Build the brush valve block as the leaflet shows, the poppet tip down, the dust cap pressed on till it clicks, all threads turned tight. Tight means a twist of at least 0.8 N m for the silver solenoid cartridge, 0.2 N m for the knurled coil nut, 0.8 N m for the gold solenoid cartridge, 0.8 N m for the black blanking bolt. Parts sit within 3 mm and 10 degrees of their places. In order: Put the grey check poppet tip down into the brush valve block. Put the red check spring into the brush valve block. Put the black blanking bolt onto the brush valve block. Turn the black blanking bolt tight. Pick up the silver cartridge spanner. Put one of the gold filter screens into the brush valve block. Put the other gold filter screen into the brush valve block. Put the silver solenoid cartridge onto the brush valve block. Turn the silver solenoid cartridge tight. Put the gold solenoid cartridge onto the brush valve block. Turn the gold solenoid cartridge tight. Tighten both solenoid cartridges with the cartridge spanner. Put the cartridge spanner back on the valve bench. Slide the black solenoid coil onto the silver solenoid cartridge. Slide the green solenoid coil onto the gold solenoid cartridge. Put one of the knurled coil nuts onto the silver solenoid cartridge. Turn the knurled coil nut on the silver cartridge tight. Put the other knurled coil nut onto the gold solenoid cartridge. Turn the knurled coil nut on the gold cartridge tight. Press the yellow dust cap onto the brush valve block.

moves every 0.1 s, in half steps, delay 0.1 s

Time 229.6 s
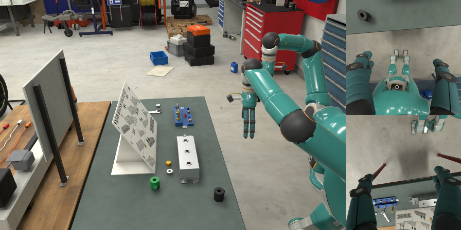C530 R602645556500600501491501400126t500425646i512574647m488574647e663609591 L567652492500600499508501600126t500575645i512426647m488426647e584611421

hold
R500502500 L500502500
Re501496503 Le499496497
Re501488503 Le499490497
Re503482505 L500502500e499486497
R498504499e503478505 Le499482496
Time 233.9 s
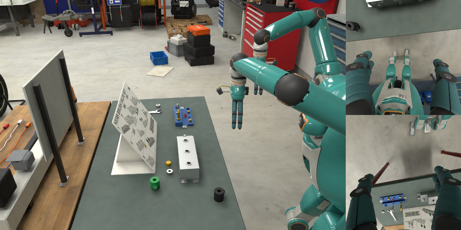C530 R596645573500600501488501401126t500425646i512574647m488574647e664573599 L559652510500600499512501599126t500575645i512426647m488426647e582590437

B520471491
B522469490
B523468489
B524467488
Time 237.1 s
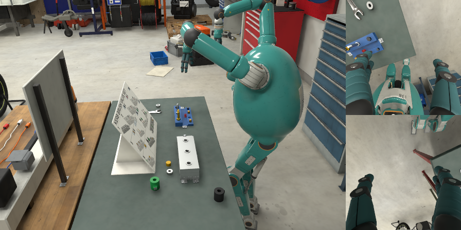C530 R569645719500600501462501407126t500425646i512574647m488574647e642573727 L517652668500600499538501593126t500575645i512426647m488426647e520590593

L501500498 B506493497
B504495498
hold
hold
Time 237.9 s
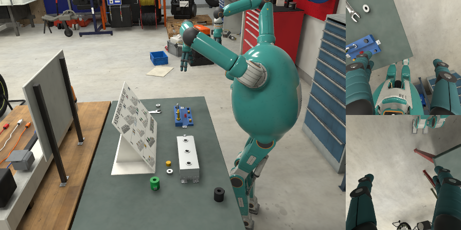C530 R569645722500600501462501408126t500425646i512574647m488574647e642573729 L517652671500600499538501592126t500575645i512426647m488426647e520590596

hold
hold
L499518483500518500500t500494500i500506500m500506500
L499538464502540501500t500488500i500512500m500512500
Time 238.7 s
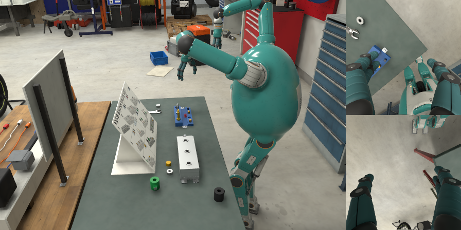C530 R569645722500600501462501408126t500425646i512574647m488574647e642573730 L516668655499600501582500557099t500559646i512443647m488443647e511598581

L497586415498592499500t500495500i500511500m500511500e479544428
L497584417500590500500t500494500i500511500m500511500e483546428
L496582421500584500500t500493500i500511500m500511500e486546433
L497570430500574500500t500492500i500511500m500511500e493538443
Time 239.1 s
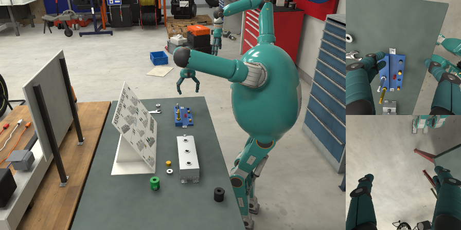C530 R569645722500600501462501408126t500425646i512574647m488574647e642573730 L515686637500600501600500493079t500553646i512456647m488456647e507608565

L498554447498558499500t500491500i500512500m500512500
L498534466499540502500t500491500i500512500m500512500
L500520481500520500500t500491500i500512500m500512500
L500506494500506500500t500491500i500513500m500513500
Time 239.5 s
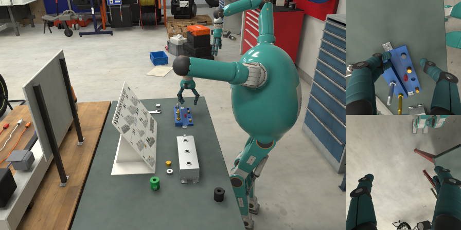C530 R569645722500600501462501408126t500425646i512574647m488574647e642573730 L515695629500600500592500462055t500542646i512470647m488470647e507613558

Lt500489500i500512500m500512500
Lt500488500i500506500m500506500
Lt500487499i500504499m500504499
Lt500487499
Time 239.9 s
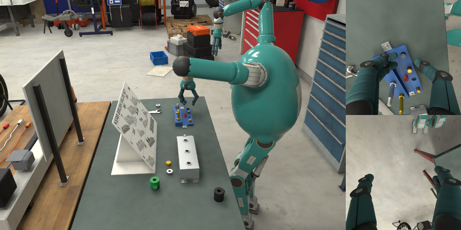C530 R569645722500600501462501408126t500425646i512574647m488574647e642573730 L515695629500600500592500461031t500528646i512480647m488480647e507613558

Lt500495498i500506498m500506498
Lt500498500i500501500m500501500
Lt500497500i500501500m500501500
Lt500490497i500505498m500505498
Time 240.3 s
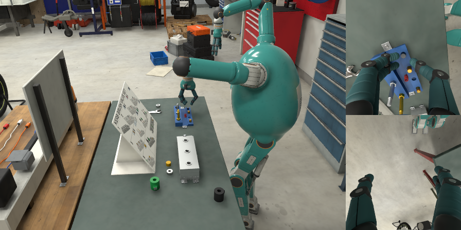C530 R569645722500600501462501408126t500425646i512574647m488574647e642573730 L515695629500600500592500462022t500522645i512483646m488483646e507613558

Lt500499500i500499500m500499500
L500502500t500501501i500498501m500498501
L503514499
L505528497
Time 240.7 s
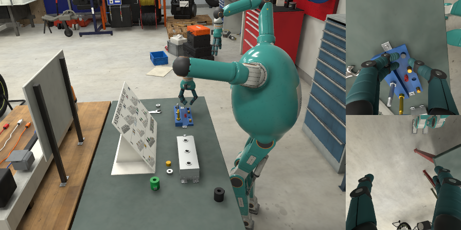C530 R569645722500600501462501408126t500425646i512574647m488574647e642573729 L515696629500600500592500462019t500519645i512483646m488483646e507613558

L503534497498500499500
L501530498
L500518500
hold
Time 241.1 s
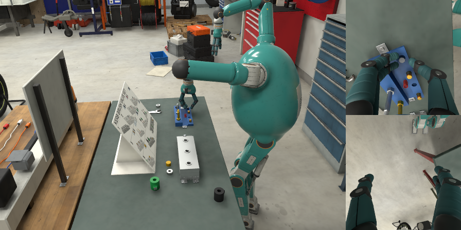C530 R569645722500600501462501408126t500425646i512574647m488574647e642573730 L516702628500600499592500462020t500519645i512483646m488483646e506616559

hold
hold
Lt500495500i500505500m500505500
hold
Lt500495500i500505500m500505500
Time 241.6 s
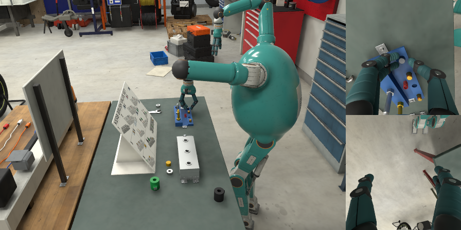C530 R569645722500600501462501408126t500425646i512574647m488574647e642573730 L516702628500600499592500462013t500516645i512486647m488486647e506617559

Lt500495500i500505500m500505500
Lt500495500i500505500m500505500
Lt500495500i500505500m500505500
Lt500499500i500501500m500501500
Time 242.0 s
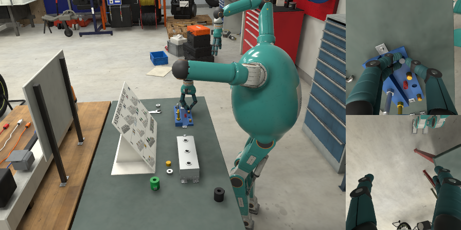C530 R569645722500600501462501408126t500425646i512574647m488574647e642573730 L516702628500600499592500462005t500512646i512489647m488490647e506617559

Lt500496498i500503498m500503498
Lt500495497i500504498m500504498
Lt500493497i500505498m500505498
hold
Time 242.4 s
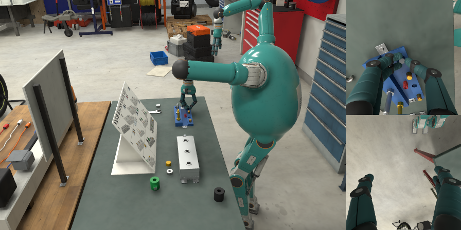C530 R569645722500600501462501408126t500425646i512574647m488574647e642573730 L516702628500600499592500462004t500511645i512490647m488490646e506617559

Li500505498
hold
hold
L500480500
L501460498500498500500
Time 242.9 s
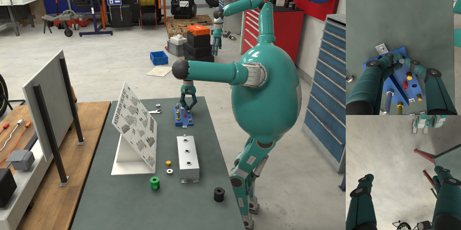C530 R569645722500600501462501408126t500425646i512574647m488574647e642573730 L516701628500600499592500462003t500511645i512490647m488491646e506616559

L500452487500494500500
L499458470500486500500
L493470441500470500500
L492480413500456500500e532476414
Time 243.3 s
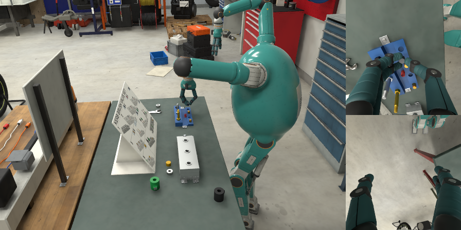C530 R569645722500600501462501408126t500425646i512574647m488574647e642573730 L516692624500600500595500469003t500511645i512490647m488491646e508612554

L491484390500446500500
L492482380500440500500
L492484374500436500500
L492488374500436500500
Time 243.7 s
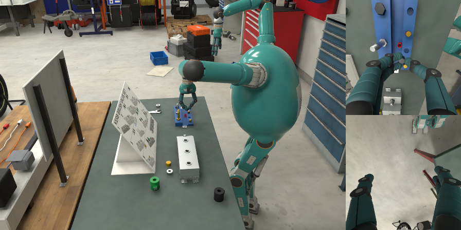C530 R569645722500600501462501408126t500425646i512574647m488574647e642573730 L514689599500600500599500511003t500511645i512490647m488491646e518608531

L491490376499438497500
L490490373499436497500
L489492375498438499500
L491494376498438499500
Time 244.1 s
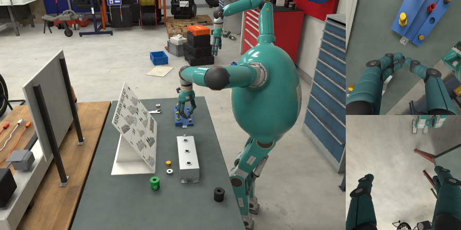C530 R569645722500600501462501408126t500425646i512574647m488574647e642573730 L512686572500600501583499556003t500511645i512490647m488491646e539608508

L492492374500436500500
L491492376499438502500e599508460
L491494384497442501500
L491494396498448499500
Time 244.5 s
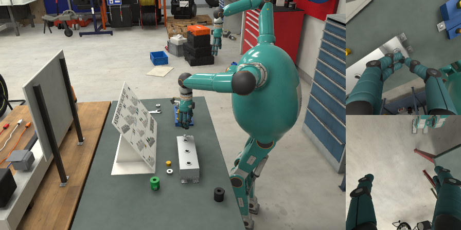C530 R569645722500600501462501408126t500425646i512574647m488574647e642573730 L510685545500600501548500588003t500511645i512490647m488491646e562609496

L494494420498460499500
L496496446500472500500
L496498472500486500500
L499500491
